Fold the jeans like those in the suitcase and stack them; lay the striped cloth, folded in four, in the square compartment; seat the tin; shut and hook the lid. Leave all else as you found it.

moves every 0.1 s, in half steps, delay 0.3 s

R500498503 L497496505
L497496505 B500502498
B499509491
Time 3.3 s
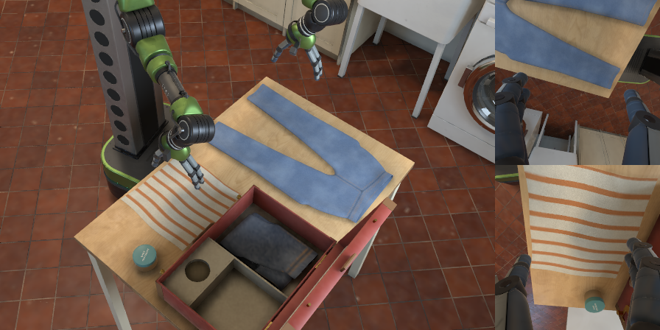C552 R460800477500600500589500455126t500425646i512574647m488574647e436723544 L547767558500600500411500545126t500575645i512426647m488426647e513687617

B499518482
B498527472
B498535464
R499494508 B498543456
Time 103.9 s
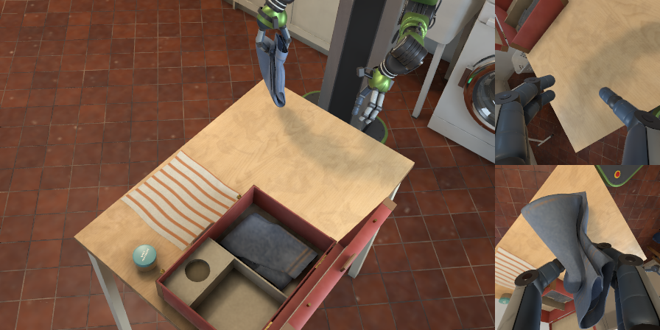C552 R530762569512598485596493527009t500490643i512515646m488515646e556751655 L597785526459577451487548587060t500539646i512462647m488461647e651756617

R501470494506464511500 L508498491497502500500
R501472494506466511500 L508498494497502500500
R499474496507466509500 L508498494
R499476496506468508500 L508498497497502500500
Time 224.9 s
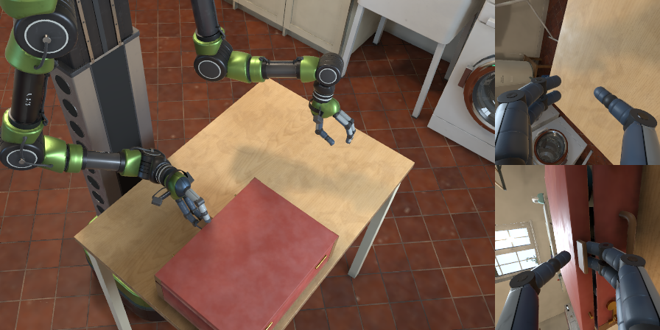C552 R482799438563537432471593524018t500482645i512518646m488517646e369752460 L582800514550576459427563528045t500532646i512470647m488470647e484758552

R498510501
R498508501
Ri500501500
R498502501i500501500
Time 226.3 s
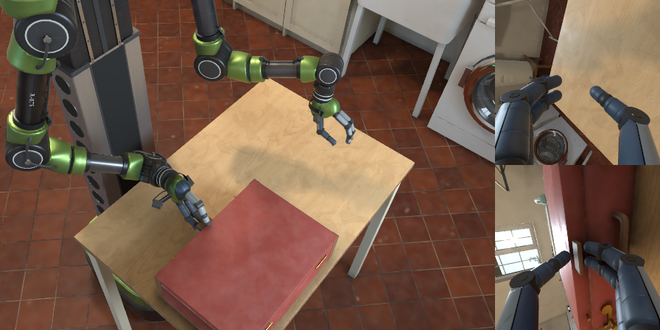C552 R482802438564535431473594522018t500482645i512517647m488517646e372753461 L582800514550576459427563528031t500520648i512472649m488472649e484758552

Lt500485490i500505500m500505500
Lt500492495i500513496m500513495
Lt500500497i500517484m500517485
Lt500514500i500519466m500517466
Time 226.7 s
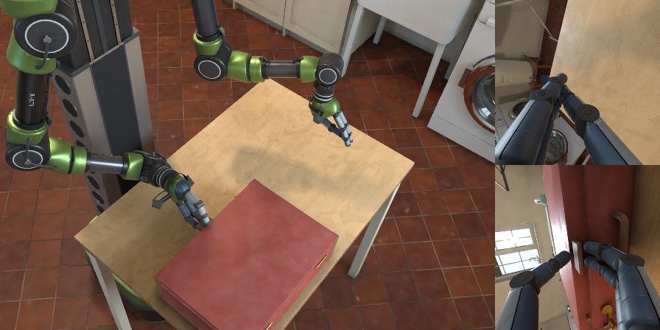C552 R482802438564535431473594522018t500482645i512517647m488517646e372753461 L582800514550576459427563528000t500479643i512477657m488477657e484758552

Lt500519501i500509456m500508457
Li500503465m500503467
Lt500516506i500497479m500499482
Lt500519511i500499489m500501485
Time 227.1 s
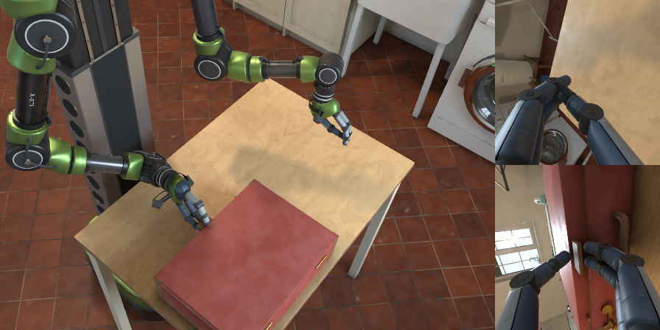C552 R482802438564535431473594522018t500482645i512517647m488517646e372753461 L582800514550576459427563528000t500480642i512486646m488485646e484758552

Lt500520513i500500492m500501488
Lm500501489 B499500500
Lt500522515i500500493m500501490 B491499500
B477497500
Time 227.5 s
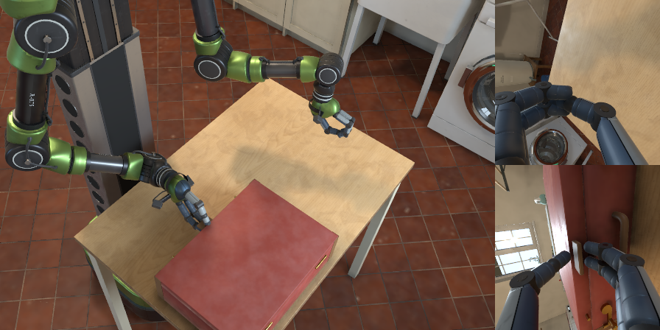C552 R482802438564535431473594522018t500482645i512517647m488517646e372753461 L582800514550576459427563528000t500475627i512486620m488486621e484758552

Lt500523517i500499494m500500491 B462495500
Lt500527520 B452494500
Lt500527520 B447493500
Lm500499491 B448494500
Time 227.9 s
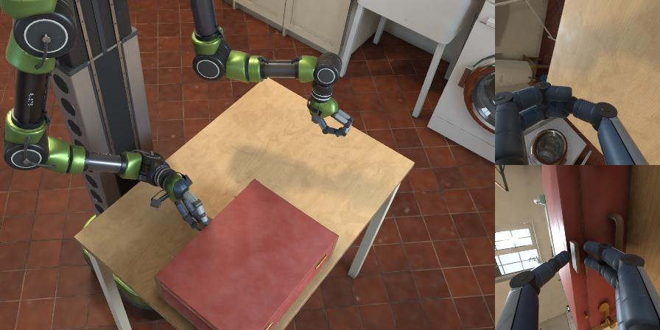C552 R479803440563535431473594523018t500482645i512517647m488517646e368753463 L580801516550577459427562528000t500475625i512486618m488485618e480758555

Li500498494 B455495500
B468496500
B484498500
Lt500525518
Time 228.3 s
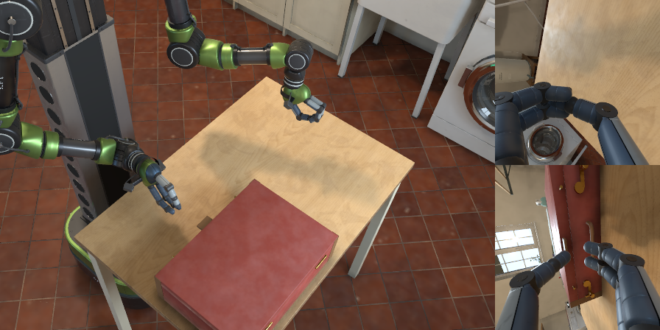C552 R458802453564534431474594522018t500482645i512517647m488517646e350753474 L559799529550576459427563527000t500475624i512485618m488485618e461758567

Lt500526518
Lt500525518
Lm500499492
Lt500526519
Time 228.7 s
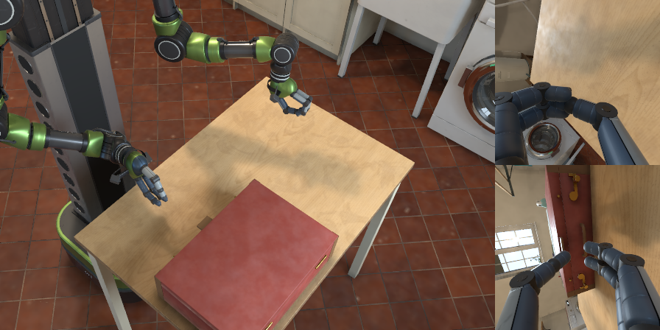C552 R451802457564534431473594522018t500482645i512517647m488517646e342753480 L552800533550576459427563527000t500475624i512485618m488485618e455758571

hold
Lt500527520
hold
hold
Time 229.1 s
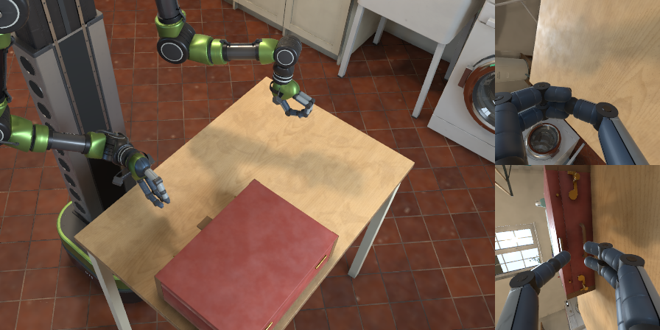C552 R452802457564535431473594522018t500482645i512517647m488517646e342753479 L553800533550576459427563528000t500475623i512485617m488485617e455758571

hold
Li500498495
Lm500499492
hold
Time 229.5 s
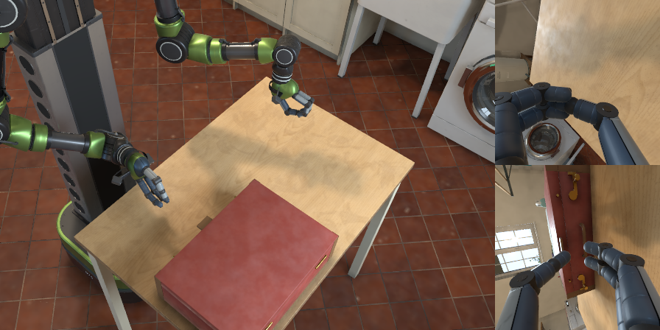C552 R452803457564535431473594522018t500482645i512517647m488517646e342753479 L553800533550576459427563528000t500475623i512485617m488485617e455758571

Lt500524519m500498496
Lt500535524i500493507m500492509
Lt500561530i500473525m500472526
Lt500587527i500447529m500447529
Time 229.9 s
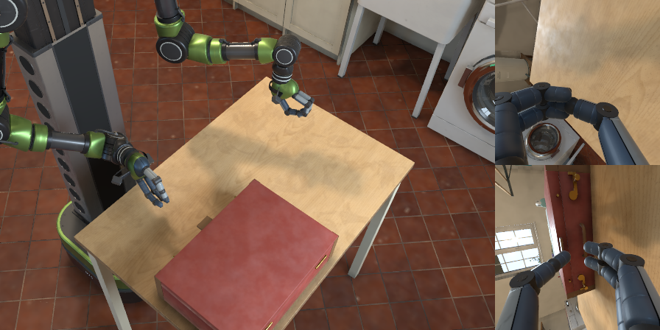C552 R452802457564535431473594522018t500482645i512517647m488517646e342753479 L553800533550576459427563528000t500475623i512485617m488485617e455758571

Lt500593518i500439522m500437520
Lm500455504
Lt500533490i500480497
Lt500514494i500494498
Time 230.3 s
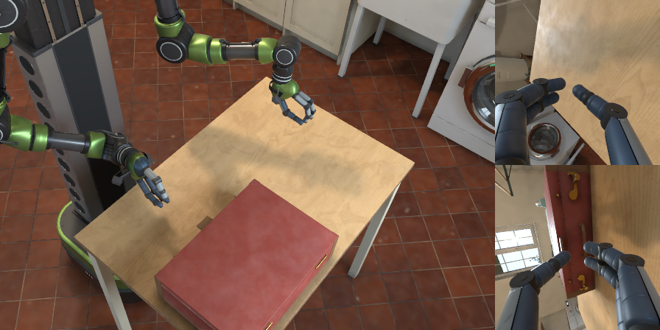C552 R452802457564535431473594522018t500482645i512517647m488517646e342753479 L553800533550576459427563528055t500528654i512458647m488452648e455758571

Lt500506497m500501500
R499498498503502498500m500501500 L494498499t500500501i500501500
R498498494511504488500 L486500496496498498500t500494502i500504501m500505501
R498498488522508480500t500499500i500501500 L477502493493496498500t500495500i500504500m500505500
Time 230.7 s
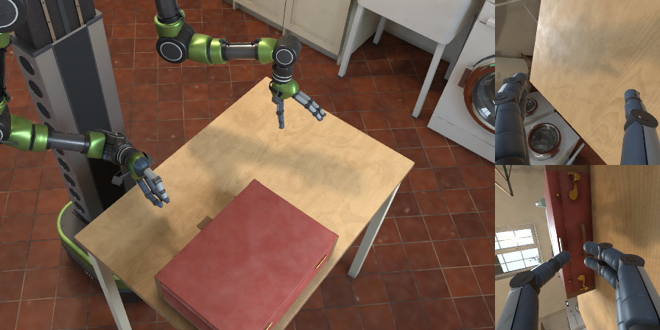C552 R452802457564535431473594522018t500482645i512517647m488517646e342753479 L553800533550576459427563528126t500577645i512425647m488423646e455758571

R499500486530510473500 L470504491491494495500t500494502i500504502m500505502
R498498484533512471500m500501500 L465504492491494495500t500503498i500499499m500498499
R498498484535514470500 L464504490489494496500t500499499i500503499m500502499
R498498484535514470500t500499500 L464504487489494496500i500502499m500502499
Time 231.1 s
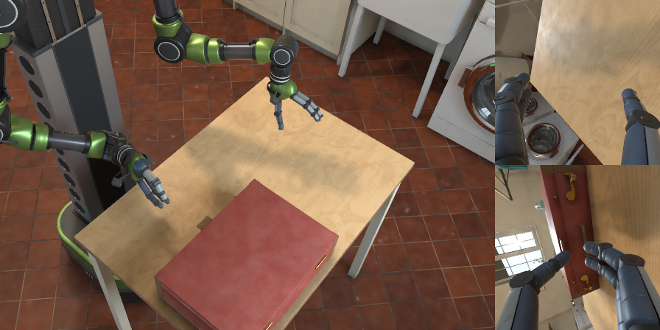C552 R452802456564535432480593530019t500482645i512517647m488517646e343753480 L551800532551575458427564525126t500572647i512429647m488429647e453758572

R498500484535514470500 L464504487489494496500t500496499i500503499m500504499
R498500484535516470500i500501500m500501500 L465504485489494496500t500496500i500504500m500504500
R498500484535516470500 L465506485489494496500t500496500i500505500m500504500
R498500484536516471500t500499500 L463506483489494496500t500495500i500505500m500505500
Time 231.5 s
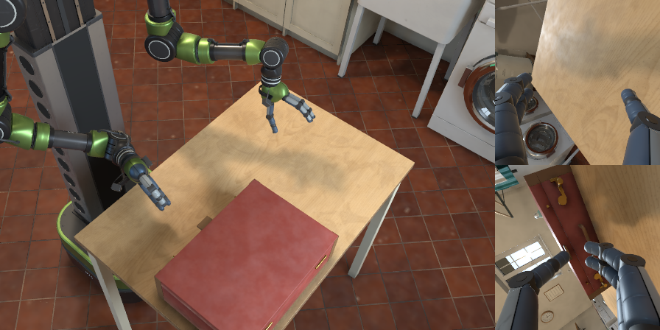C552 R452802453566537434498588548020t500481645i512518647m488518647e343753481 L546801530554571456428567519122t500571646i512431647m488431647e446759573

R498500484536516471500 L463506483489496496500i500504500
R496500483538516470500 L462506482488494497500t500496500i500504500m500504500
R496500483536516469500 L464506480486494496500t500496500i500504500m500504500
R496498483535518470500i500501500m500501500 L464508477488494497500t500496500i500504500m500504500
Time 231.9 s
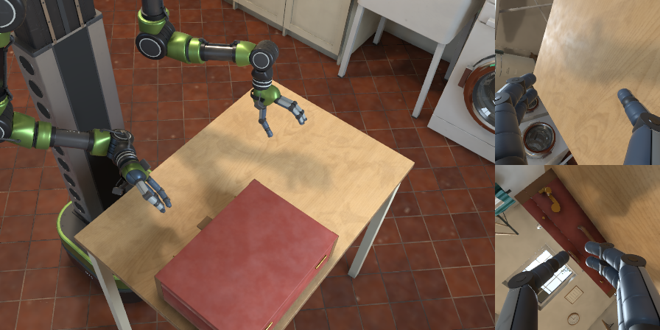C552 R452803450567539436516575564022t500480645i512519647m488519647e343753482 L540802527557567453429569513110t500565646i512437647m488437647e439758575

R495500484535518470500 L466508476488494497500t500496500i500504500m500504500
R496500485535518470500t500499500i500501500m500501500 L466506476488494497500t500496500i500505500m500505500
R496500485536518469500i500501500 L464506475486494496500t500496500
R495500484536518469500m500501500 L465506472485494497500t500496500i500505500m500505500
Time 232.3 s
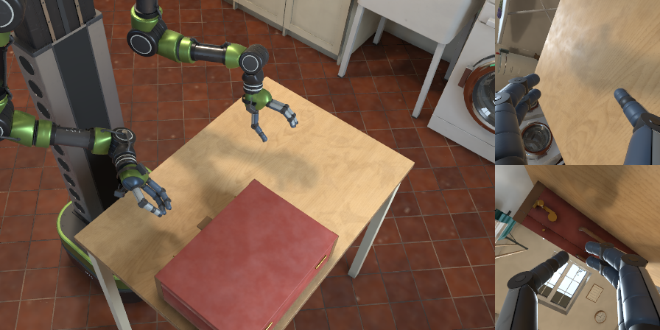C552 R452803447568540438534557575023t500479645i512519647m488519647e343753484 L535803524560563451430571506101t500560646i512442647m488442647e432758578

R495500484536520469500 L464508470486494498500t500496500i500504500m500504500
R495502484536520469500t500499500i500501500m500501500 L462508469486494498500t500496500i500505500m500505500
R495502484536520469500 L461508467486494498500t500496500i500504500m500504500
R495502484536518469500 L461510464483494498500t500496500i500505500m500505500
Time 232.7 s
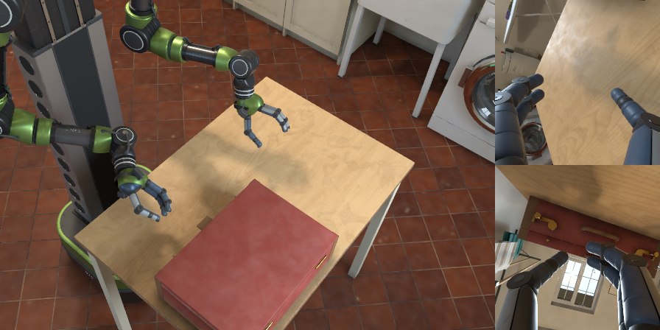C552 R451803445569540440550534580025t500479645i512520647m488520647e343753485 L529804519563558449431572498091t500555646i512447647m488447647e427757580

R492502483538518470500 L460510463483494498500t500496500i500504500m500505500
R492502483538520470500t500499500i500501500m500501500 L460510463484492500500t500496500i500505500m500505500
R493502485538520470500 L460510463484492500500t500496500i500505500m500505500
R493502485536520469500 L460510463484494500500t500496500i500505500m500505500
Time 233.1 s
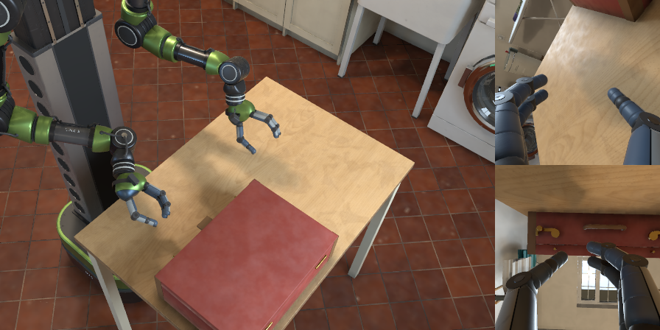C552 R450804442569540441562508578026t500478645i512521647m488521647e342753488 L523806514565554447432572490081t500551646i512452647m488452647e423756584

R493502485536520469500 L459510461483494501500t500495500i500504500m500504500
R492502483536520469500i500501500m500501500 L460510463483494501500t500495500i500505500m500505500
R492504483538520470500 L460510463484494500500t500495500m500504500
R493504485538520470500t500499500 L463510463484496500500t500495500i500505500m500505500
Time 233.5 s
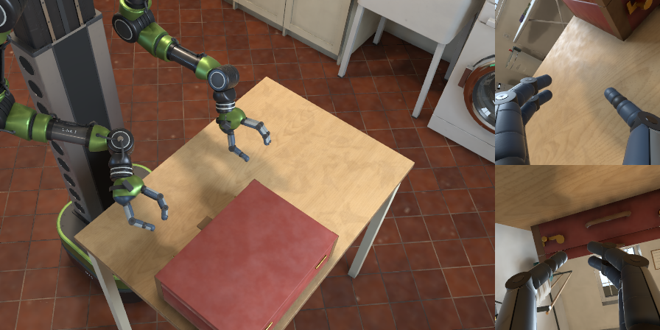C552 R449804439570541441569481570028t500477646i512522647m488522647e341753491 L517807508568549445433571481071t500546646i512458647m488458647e421755589

R493504485538520470500 L464510462484496500500t500495500
R495502484538520470500 L466510463484496500500t500495500i500504500m500504500
R495502484536520471500 L469508464487496500500t500498500i500502500m500502500
R495502484536520471500i500501500m500501500 L471508467487496500500t500493499i500506499m500506499
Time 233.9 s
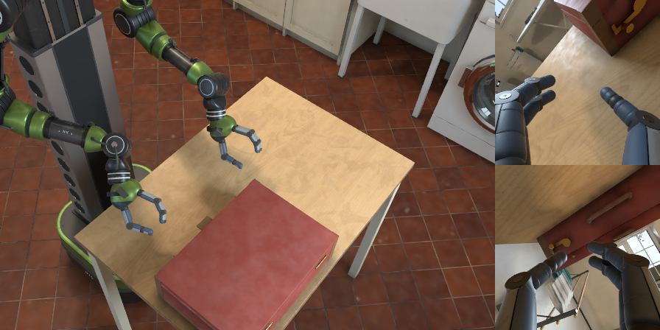C552 R448805437570541442571456555029t500476646i512522647m488523647e340752495 L511809501570544443433569472060t500540646i512463647m488463647e421754594

R495504484535520470500 L472508468489498499500t500496500i500503500m500503500
R495504484535520470500 L474508467489498499500t500493499i500505500m500505500
R495504484535520470500 L477508467489498499500t500499500i500500501m500500501
R496502483535520470500t500499500 L478508466489498499500t500497500i500502500m500502500
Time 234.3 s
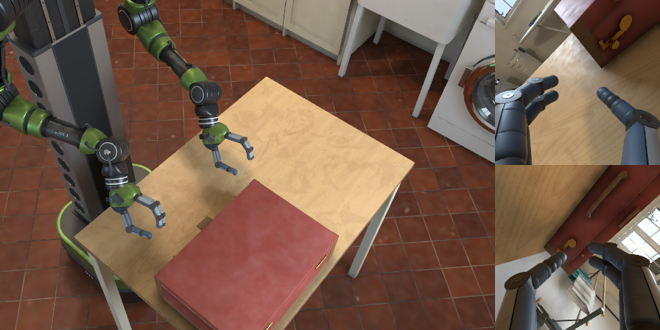C552 R447805434571541442567435536030t500476646i512523647m488523647e340752499 L506810495571540442434567465049t500534645i512467646m488467646e424754597

R496504483535520470500 L479508468490498500500t500500501i500501500m500501500
R498504484533520471500 L481508467490498500500t500497500i500503500m500503500
R496504485533518471500 L482508468490498500500t500499500i500501500m500501500
R496504485533518471500t500499500i500501500m500501500 L482508468490498500500t500497499i500502499m500502499
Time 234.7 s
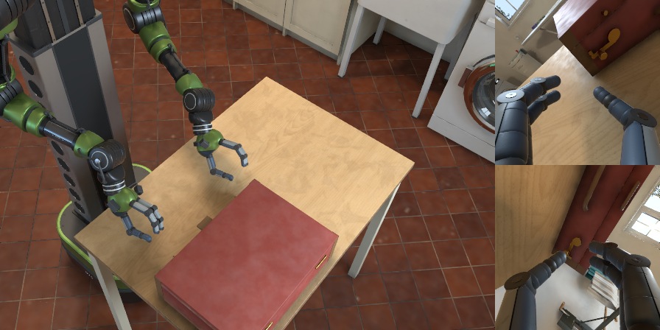C552 R447806431571540442558420515031t500476646i512523647m488523647e342752504 L503812490572536441435565460044t500530645i512469647m488469647e427754598

R495504484532518469500 L485508468490498500500t500499500i500501500m500501500
R495506484532518469500 L485506468490498500500t500498500i500502500m500502500
R496506485532518469500 L488508469t500500501i500500501m500500501
R496506485532518469500i500501500m500501500 L488508469493498501500t500498500i500502500m500502500
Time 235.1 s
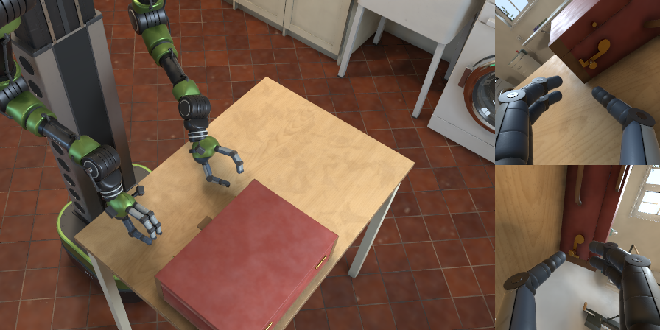C552 R446807429571539442544410494032t500475646i512524647m488524647e345752508 L500813485573533440436563456039t500528645i512472646m488472646e430755597

R498506484532518469500 L491508469493498501500t500494498i500505499m500505499
R496504485529516472500 L490506472t500499500i500501500m500501500
R497502490521510481500 L493504482494500499500i500501500m500501500
L495500491497500500500
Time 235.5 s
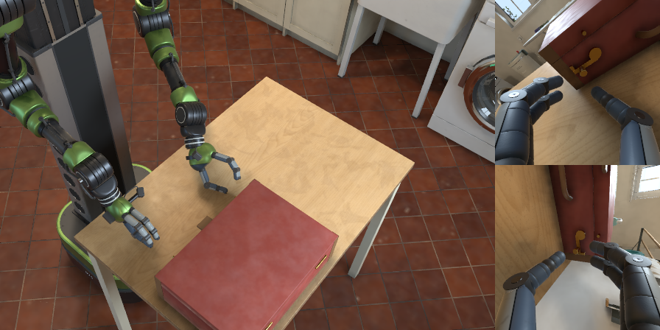C552 R446808426572537441527407474033t500474646i512525647m488525647e348752511 L498815480574530440436561452037t500527645i512473647m488473647e434756595

hold
hold
hold
hold
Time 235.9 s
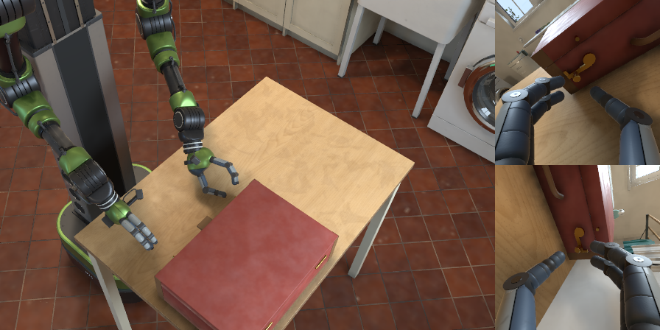C552 R445809425572536441515409462034t500474646i512525647m488525647e351753513 L497815477574529439437559451034t500526646i512475646m488475646e436756593

L500500500
R500500500500502497500
R500502497507504492500 L503502498
R502506493513508487500 L506504495t500499500i500501500m500501500
R501508489516510482500 L508506491
R502510486521510478500 L510506490t500498500
R502512483524512476500 L511506488t500499500i500501500m500501500
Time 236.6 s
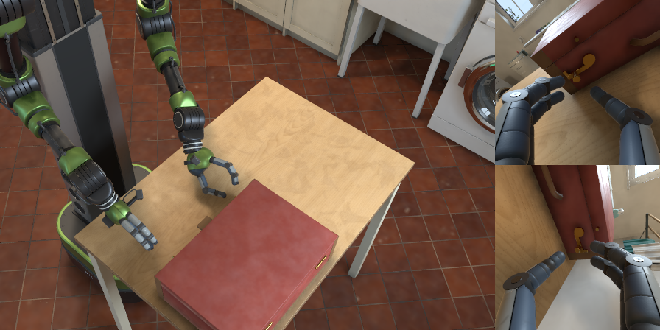C552 R445809424572536441514409461034t500474646i512525647m488525647e352753513 L497815477574529439437559451034t500526646i512475646m488475646e436756593

R502512483524512476500 L511506488t500499500
R502510486521510478500 L513504487i500501500m500501500
L511502488
hold
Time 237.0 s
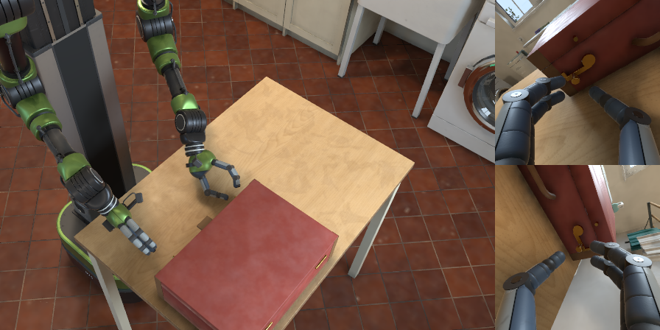C552 R446810422573534441501413451034t500474646i512525647m488525647e355753513 L499816475574529439437559451032t500525646i512476646m488476646e437757591

L505500496
hold
hold
hold
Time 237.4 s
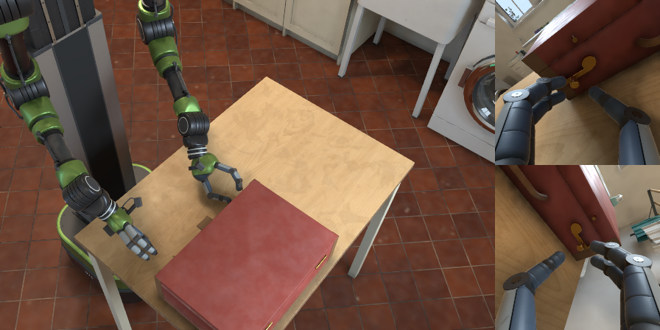C552 R446812420573533440491418444034t500474646i512525647m488525647e358754512 L501817473574529439437559451030t500524646i512476646m488477646e437757588

hold
hold
hold
L500500503
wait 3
L503498498t500498500i500501500m500501500
L507496492t500498499
L511496488t500494498i500504499m500504499
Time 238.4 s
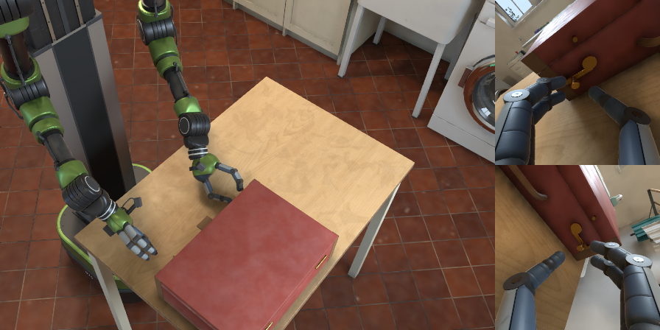C552 R446812420573533440491418444034t500474646i512525647m488525647e358754512 L501817473574529439437559451030t500524646i512477646m488477646e437757588

L511498488t500495500i500504500m500504500
L511500491t500497501m500504501
Lt500498501i500503501m500503501
L503500498t500499500i500501500m500501500
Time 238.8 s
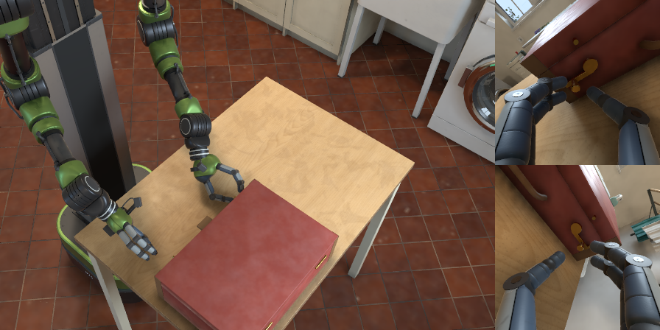C552 R446812420573533440491418444034t500474646i512525647m488525647e358754512 L502817472574529439437559450024t500520644i512479646m488479646e438758587

Lt500495498i500504499m500504498
Lt500499500i500501500m500502500
Lt500497499i500503499m500504499
Lt500498501i500504501m500503501
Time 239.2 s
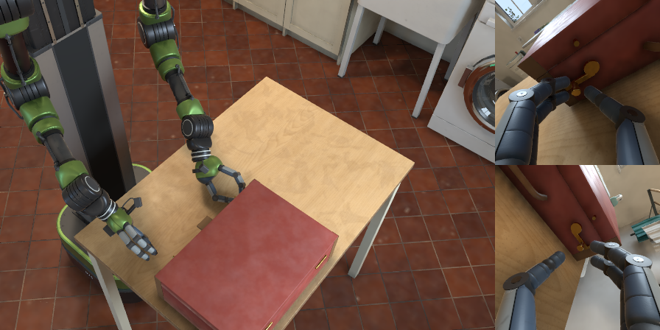C552 R446812420573533440491418444034t500474646i512525647m488525647e358754512 L504817470574529439437559451017t500517645i512482646m488483646e438758585

Lt500497501m500504501
Lt500497501i500504501m500504501
Lt500496500i500505500m500505500
Lt500495500i500506500m500506500
Lt500500499i500506500m500501500
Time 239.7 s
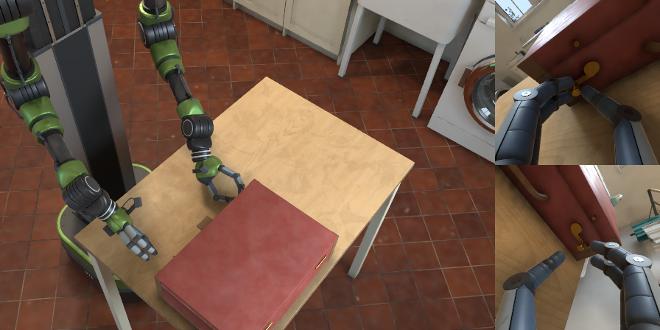C552 R446812420573533440491418444034t500474646i512525647m488525647e358754512 L504817470574529439437559451010t500513645i512486647m488487647e438758585

Lt500501499i500506499
Lt500496499i500502499m500504498
Lt500492497i500502498m500507497
Lt500493498m500506498
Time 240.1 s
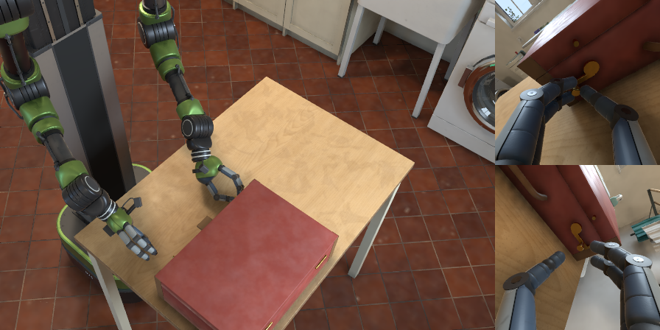C552 R446812420573533440491418444034t500474646i512525647m488525647e358754512 L503817470574529439437559451005t500512646i512491647m488489648e438758585

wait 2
L500496503m500506498
L500494503498500501500
L501492502496500501500t500494498
L501488502494498502500
L501486502492498503500
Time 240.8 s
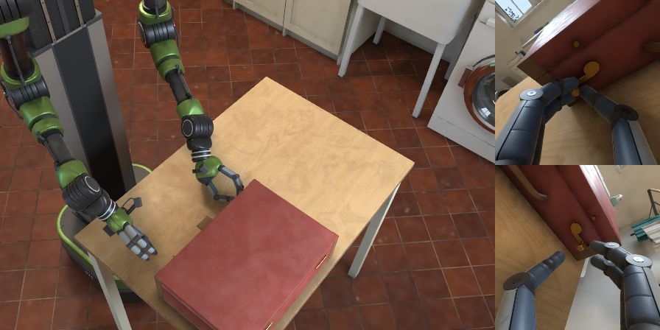C552 R446812420573533440491418444034t500474646i512525647m488525647e358754512 L503817470574529439437559451003t500511645i512492646m488490647e438758585

L500484503492498503500i500503499
L498484501491498505500
L498482501491498505500t500493497m500507497
L497482500491498505500
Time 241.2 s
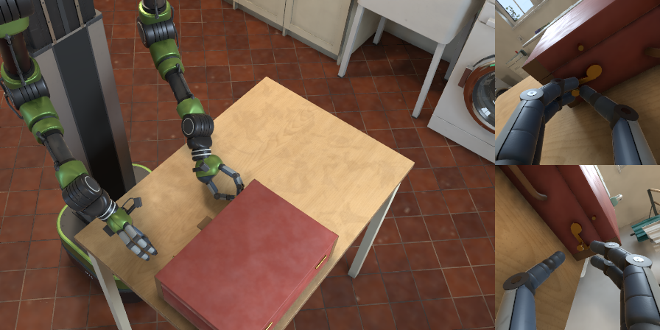C552 R446812420573533440491418444034t500474646i512525647m488525647e358754512 L504815471574528439436557448002t500511645i512493646m488490647e438758585

L497482500491496505500
L496484498491496505500
L498484497491496505500i500499500
L496484495491498505500
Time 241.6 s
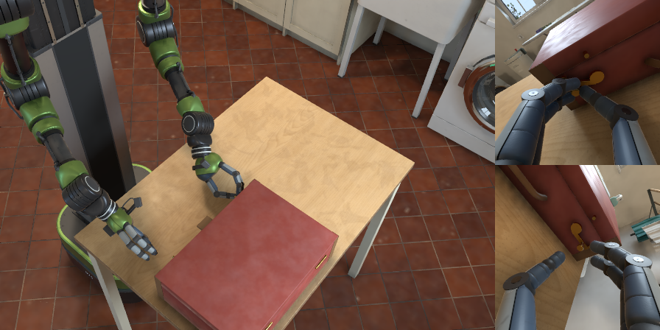C552 R446812420573533440491418444034t500474646i512525647m488525647e358754512 L504813470574527439435553445001t500511645i512495645m488490647e438758586

L493484495491498505500
L493484495491498505500
L492486493491498505500
L494488492491498505500
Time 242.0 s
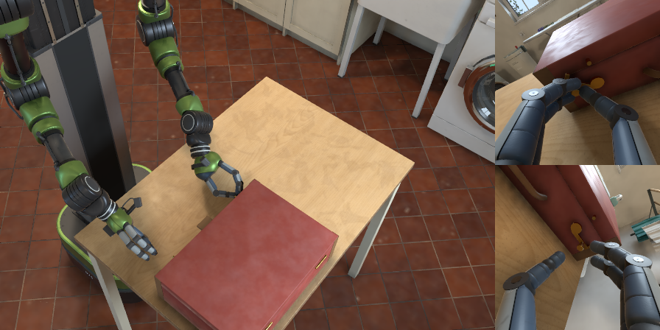C552 R446812420573533440491418444034t500474646i512525647m488525647e358754512 L503811470575526439435548442000t500511645i512496644m488490647e437757587

L494488492491498505500
L494488492491498505500
L494490492491498505500
L493490491492498503500i500498502m500509497
